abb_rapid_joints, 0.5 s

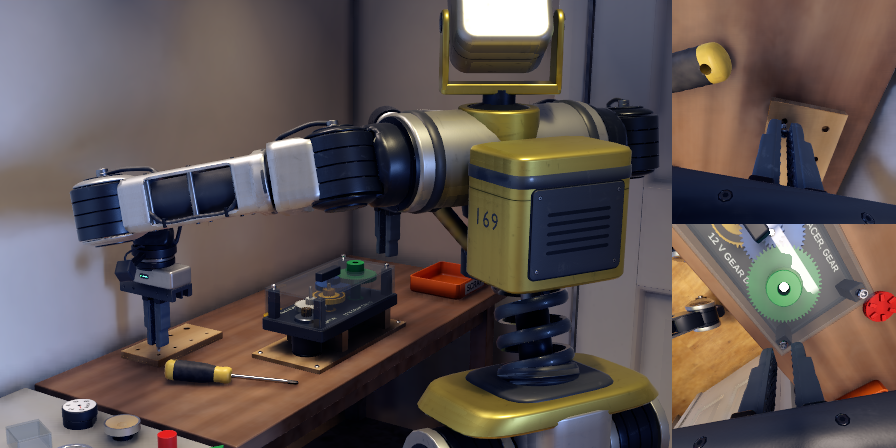R joints 83 25 -85 97 -96 93 154, 439 -66 146, 0 0 -100, 99 12 0, 16. L joints 69 57 -84 88 -101 78 -29, 467 332 41, 0 0 -100, 87 49 0, 8. Torso joints 378. Base. Camera -1038 776 600, 87 -44 -24, -45 -89 0
T_ROB_R: MoveAbsJ [83.1,25.4,-84.5,96.7,-95.9,93.2,154.2], vmax, fine, tool0;
T_ROB_R: g_MoveTo 15.7;
T_ROB_L: MoveAbsJ [69.4,57.3,-83.9,88.1,-100.8,78.4,-29.5], vmax, fine, tool0;
T_ROB_L: g_MoveTo 7.7;
Set_torso [378.5];
Set_base [0.0,0.0,0.0];

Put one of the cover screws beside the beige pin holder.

T_ROB_R: MoveAbsJ [83.1,25.3,-84.5,96.5,-95.9,93.2,154.0], vmax, fine, tool0;
T_ROB_L: MoveAbsJ [68.5,56.7,-84.2,87.1,-101.2,77.3,-29.8], vmax, fine, tool0;
T_ROB_L: g_MoveTo 0.0;
